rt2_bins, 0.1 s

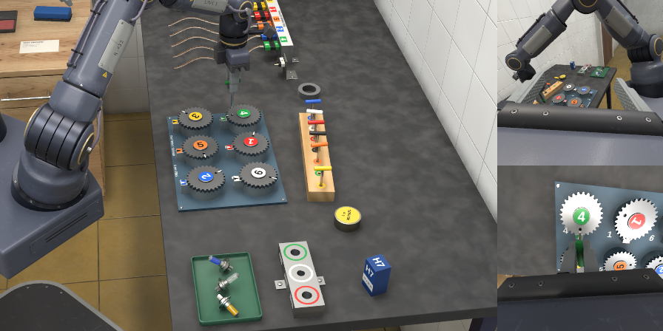R 580 -209 133, -1 -1 -100, -51 -86 1, 9. L 398 78 366, -19 -98 -7, -94 20 -28, 110. Camera -715 -1305 1271, 60 48 -63, 64 -76 3

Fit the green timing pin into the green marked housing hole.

0 128 128 127 128 128 128 255 128 128 128 128 128 128 0
